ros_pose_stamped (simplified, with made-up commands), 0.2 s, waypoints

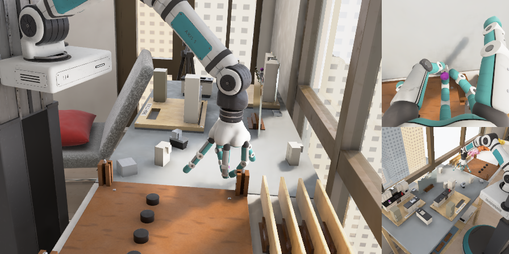R 701 -87 30, 0 0 -100, 71 -71 0, 14, tips 0 -15 146, 101 -33 138, 9 12 146, -9 12 146, -103 -33 138. Base. Camera 927 -975 518, -33 87 -37, 93 36 4
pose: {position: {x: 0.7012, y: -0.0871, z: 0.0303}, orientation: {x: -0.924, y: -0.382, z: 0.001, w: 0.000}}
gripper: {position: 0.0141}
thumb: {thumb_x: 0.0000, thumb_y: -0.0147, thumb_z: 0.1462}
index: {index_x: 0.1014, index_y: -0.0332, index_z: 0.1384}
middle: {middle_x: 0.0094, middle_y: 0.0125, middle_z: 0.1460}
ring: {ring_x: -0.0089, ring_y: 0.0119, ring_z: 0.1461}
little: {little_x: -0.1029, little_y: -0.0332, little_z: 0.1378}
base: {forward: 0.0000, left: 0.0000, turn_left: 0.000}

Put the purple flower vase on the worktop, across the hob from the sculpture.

pose: {position: {x: 0.6870, y: -0.0640, z: 0.0458}, orientation: {x: -0.897, y: -0.442, z: -0.002, w: 0.005}}
gripper: {position: 0.0000}
thumb: {thumb_x: 0.0000, thumb_y: -0.0118, thumb_z: 0.1445}
index: {index_x: 0.1001, index_y: -0.0323, index_z: 0.1392}
middle: {middle_x: 0.0079, middle_y: 0.0112, middle_z: 0.1451}
ring: {ring_x: -0.0070, ring_y: 0.0097, ring_z: 0.1449}
little: {little_x: -0.1051, little_y: -0.0342, little_z: 0.1357}
base: {forward: 0.0003, left: 0.0000, turn_left: 0.000}
